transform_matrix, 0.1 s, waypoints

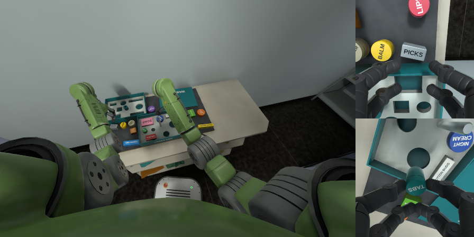R 511 58 177, 15 -14 -98, 68 73 0, 22, tips 18 -17 146, 18 21 146, -18 6 145, -18 -5 146. L 482 495 114, 0 0 -100, -27 96 0, 36, tips 19 26 147, 18 -26 147, -18 -26 147, -18 25 146. Base. Camera 102 7 788, 52 3 -85, 7 -100 0
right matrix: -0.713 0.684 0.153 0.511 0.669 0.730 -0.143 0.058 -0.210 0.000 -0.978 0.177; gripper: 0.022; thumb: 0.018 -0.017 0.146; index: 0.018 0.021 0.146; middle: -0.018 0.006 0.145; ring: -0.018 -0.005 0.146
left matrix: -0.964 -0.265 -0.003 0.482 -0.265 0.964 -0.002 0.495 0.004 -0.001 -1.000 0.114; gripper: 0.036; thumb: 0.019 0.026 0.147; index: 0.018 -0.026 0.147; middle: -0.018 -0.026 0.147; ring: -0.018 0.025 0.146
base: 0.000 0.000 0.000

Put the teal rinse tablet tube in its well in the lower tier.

right matrix: -0.700 0.698 0.150 0.463 0.682 0.716 -0.146 0.139 -0.209 0.000 -0.978 0.181; gripper: 0.007; thumb: 0.018 -0.008 0.143; index: 0.018 0.008 0.141; middle: -0.018 -0.005 0.140; ring: -0.018 0.006 0.140
left matrix: -0.961 -0.278 -0.003 0.482 -0.278 0.961 -0.001 0.494 0.003 0.000 -1.000 0.114; gripper: 0.035; thumb: 0.019 0.025 0.147; middle: -0.018 -0.027 0.146; ring: -0.018 0.026 0.147
base: 0.000 0.000 -0.001
